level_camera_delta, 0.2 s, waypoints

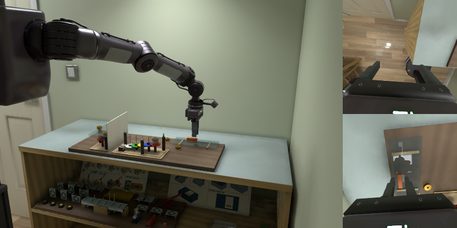R 109 429 1278, 0 100 0, -32 0 -95, 26. L -799 207 1456, 0 100 0, 95 0 -32, 110. Base. Camera 497, 0 25 97, 100 0 0

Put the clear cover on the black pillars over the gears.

R499506499500500500500 L500500501500500500500 B500500500
